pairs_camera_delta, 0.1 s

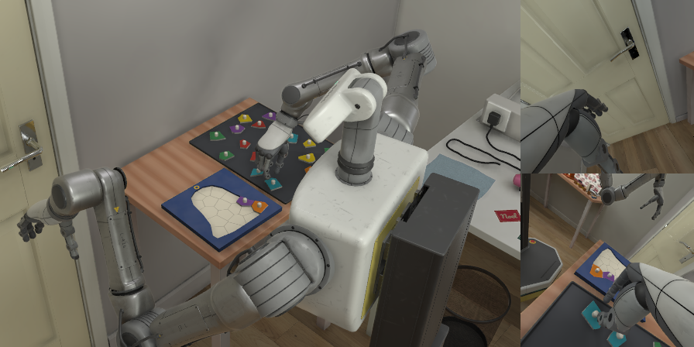R 35 -3 2047, -4 77 64, -70 43 -56, 9, tips 16 33 134, 17 69 135, 7 47 80, -11 44 71. L -451 149 1564, -3 78 63, 86 34 -38, 104, tips 9 10 133, 25 -112 135, 6 -113 135, -11 -113 131. Base. Camera 1341, 3 -77 -63

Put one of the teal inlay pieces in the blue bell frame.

R: position x=+3 y=+6 z=+9 rotation rx=-0.1 ry=-0.4 rz=-0.8 grip=-1 thumb thumb_x=+0 thumb_y=+0 thumb_z=+0 index index_x=+0 index_y=+0 index_z=+0 middle middle_x=-1 middle_y=+0 middle_z=-1 ring ring_x=+0 ring_y=+0 ring_z=+0 | L: position x=+0 y=+0 z=+0 rotation rx=+0.1 ry=+0.0 rz=+0.0 | base forward=+0 left=+0 turn_left=+0.0
